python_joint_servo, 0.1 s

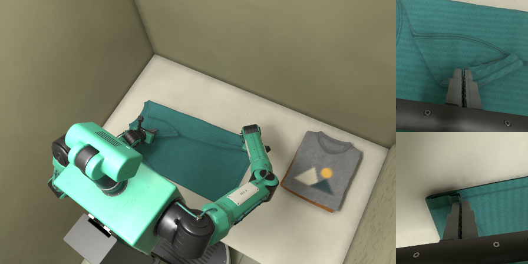R joints 50 10 -90 46 -117 57 -52, 623 -100 39, 3 0 -100, -99 -10 -3, 2. L joints -23 23 -5 98 4 -36 24, 422 380 66, 62 7 -78, 11 -99 0, 3. Torso joints 923. Base. Camera 6 -495 1792, 28 35 -89, 58 -80 -13
right.servo_j([0.876, 0.177, -1.574, 0.800, -2.045, 0.998, -0.903])
right.gripper.move(0.002)
left.servo_j([-0.402, 0.405, -0.084, 1.716, 0.078, -0.624, 0.418])
left.gripper.move(0.003)
torso.move(0.923)
base.move(0.000, 0.000, 0.000)

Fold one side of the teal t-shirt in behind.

right.servo_j([0.879, 0.175, -1.573, 0.795, -2.041, 1.000, -0.909])
right.gripper.move(0.000)
left.servo_j([-0.391, 0.413, -0.088, 1.721, 0.090, -0.648, 0.416])
left.gripper.move(0.000)
